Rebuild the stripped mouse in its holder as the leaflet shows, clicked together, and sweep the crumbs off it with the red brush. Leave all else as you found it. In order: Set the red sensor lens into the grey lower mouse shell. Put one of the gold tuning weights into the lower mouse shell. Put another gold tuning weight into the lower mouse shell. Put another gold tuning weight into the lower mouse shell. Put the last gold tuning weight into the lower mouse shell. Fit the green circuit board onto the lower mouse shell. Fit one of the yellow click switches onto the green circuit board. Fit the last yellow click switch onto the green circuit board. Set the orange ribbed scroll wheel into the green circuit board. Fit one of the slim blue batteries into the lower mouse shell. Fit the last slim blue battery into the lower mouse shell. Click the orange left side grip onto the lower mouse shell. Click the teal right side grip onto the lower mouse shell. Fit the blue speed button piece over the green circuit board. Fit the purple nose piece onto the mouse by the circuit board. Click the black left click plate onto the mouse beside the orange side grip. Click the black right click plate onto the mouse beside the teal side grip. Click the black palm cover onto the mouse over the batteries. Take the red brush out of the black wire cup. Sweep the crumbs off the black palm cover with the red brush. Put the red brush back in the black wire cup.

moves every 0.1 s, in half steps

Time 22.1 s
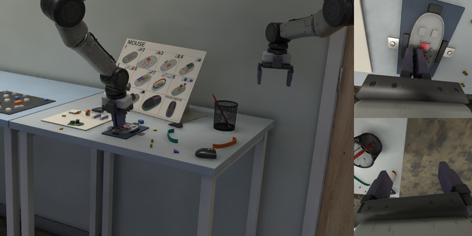C515 R592588699500600500600500492094e623514629 L457628680510597521590500456006e419525623

L500502500500502500506
hold
hold
hold
hold
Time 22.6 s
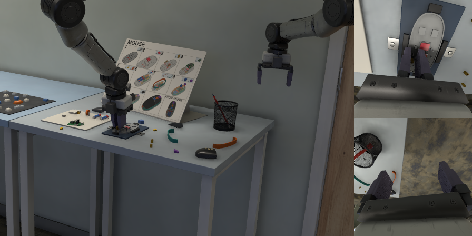C515 R592588699500600500600500492094e623514629 L457629680511597521589500455012e419526624

hold
hold
L500480500
L504462496500500500508
L526464479
L557474458
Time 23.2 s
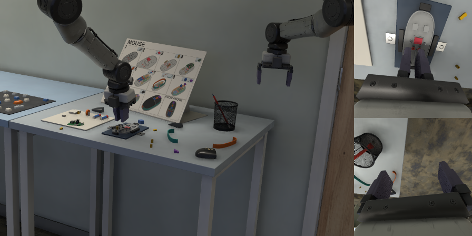C515 R592588699500600500600500492094e623514629 L461622677510597521589500455013e418523621

L583486439
L596496430
L599500426e558516452
L592502434e555514458
L561514454
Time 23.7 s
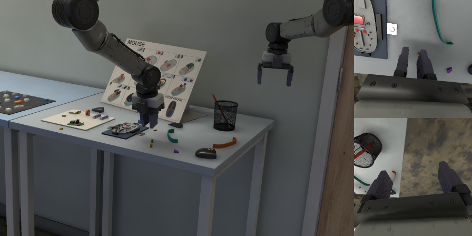C515 R592588699500600500600500492094e623514629 L486621659511597521589500455020e431526608

L535526474
L513520491
hold
L498500500
hold
hold
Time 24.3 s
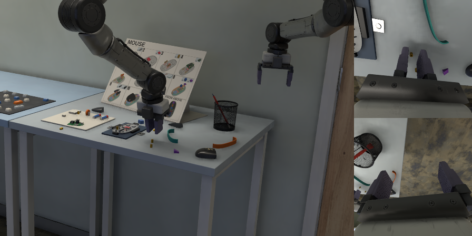C515 R592588699500600500600500492094e623514629 L489625657510597521589500455020e436528606

L500512500
L500524500
L500526502
L500520500
L500514500
